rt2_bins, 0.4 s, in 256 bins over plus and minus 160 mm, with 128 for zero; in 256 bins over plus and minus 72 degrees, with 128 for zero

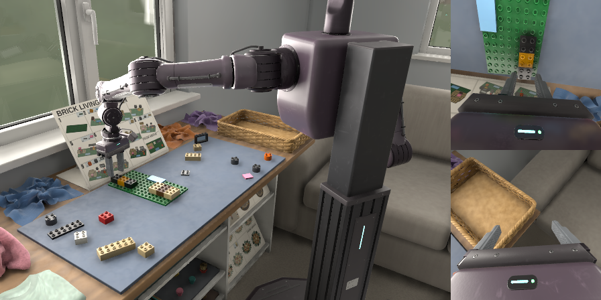R 450 -314 157, 65 -18 -74, -26 -96 1, 110. L 446 566 63, 0 0 -100, -57 82 0, 39. Base. Camera -782 768 683, 81 -42 -41, -45 -89 3

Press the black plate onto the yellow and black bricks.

0 128 128 128 128 128 128 0 89 163 132 128 128 158 142 128 128 128
